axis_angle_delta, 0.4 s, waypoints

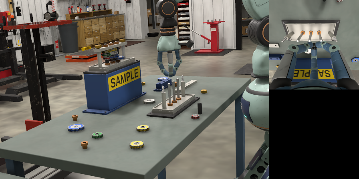R 353 58 145, 0 -1 -100, 81 59 0, 9, tips 0 -12 146, 12 7 146, -11 6 146. Base. Camera 314 1521 438, 12 -96 -23, -99 -11 -8

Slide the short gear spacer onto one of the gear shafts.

position: 1.1 1.8 -0.2; rotation: 0.95 -0.29 0.12 0.6; gripper: 0.0; thumb: 0.0 1.5 -0.9; index: -1.9 -1.0 -1.3; middle: 2.0 -1.2 -1.4
base: 0.0 0.0 0.0
